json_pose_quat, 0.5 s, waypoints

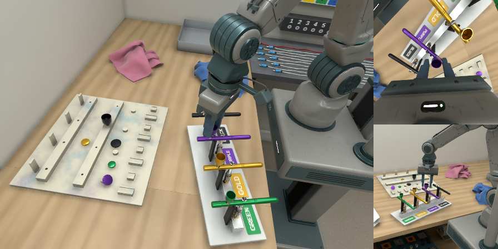R 395 236 939, 1 -1 -100, 46 89 0, 33. Base. Camera 441 654 1341, 3 -72 -70, -99 -13 9
{"arm": {"position": [0.395, 0.236, 0.939], "rotation": [0.007, 0.239, 0.971, -0.004], "gripper": 0.033}, "base": [0.000, 0.000, 0.000]}

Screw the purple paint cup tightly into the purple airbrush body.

{"arm": {"position": [0.395, 0.237, 0.938], "rotation": [0.004, -0.232, 0.973, -0.004]}, "base": [0.000, 0.000, 0.001]}
